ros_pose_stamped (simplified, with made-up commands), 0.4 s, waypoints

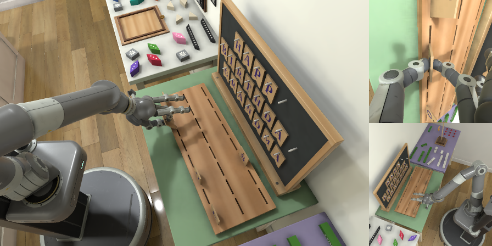R 487 249 77, 53 20 -82, 76 30 57, 0, tips 0 -12 176, 30 105 171, 0 11 178, -30 105 171. Base. Camera 630 -249 851, -7 53 -85, 100 0 -8
pose: {position: {x: 0.4868, y: 0.2494, z: 0.0767}, orientation: {x: 0.539, y: 0.788, z: 0.245, w: 0.171}}
gripper: {position: 0.0000}
thumb: {thumb_x: 0.0000, thumb_y: -0.0123, thumb_z: 0.1758}
index: {index_x: 0.0303, index_y: 0.1053, index_z: 0.1709}
middle: {middle_x: 0.0000, middle_y: 0.0109, middle_z: 0.1781}
ring: {ring_x: -0.0303, ring_y: 0.1053, ring_z: 0.1711}
base: {forward: 0.0000, left: 0.0000, turn_left: 0.000}

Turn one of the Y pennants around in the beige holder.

pose: {position: {x: 0.5027, y: 0.2574, z: 0.0827}, orientation: {x: 0.559, y: 0.814, z: 0.130, w: 0.087}}
thumb: {thumb_x: 0.0000, thumb_y: -0.0080, thumb_z: 0.1743}
index: {index_x: 0.0303, index_y: 0.1058, index_z: 0.1706}
middle: {middle_x: 0.0000, middle_y: 0.0036, middle_z: 0.1754}
ring: {ring_x: -0.0303, ring_y: 0.1053, ring_z: 0.1712}
base: {forward: 0.0003, left: 0.0000, turn_left: -0.001}
